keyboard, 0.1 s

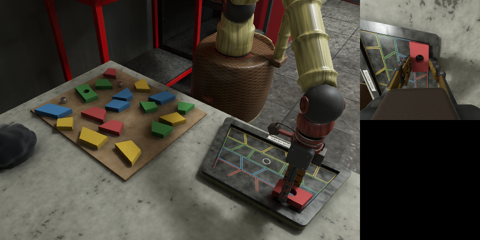R 303 643 497, 0 100 -1, -59 -1 -81, 50. Base. Camera 709, 1 64 77, 100 -2 0

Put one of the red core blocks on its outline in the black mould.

> a1 f3 x8
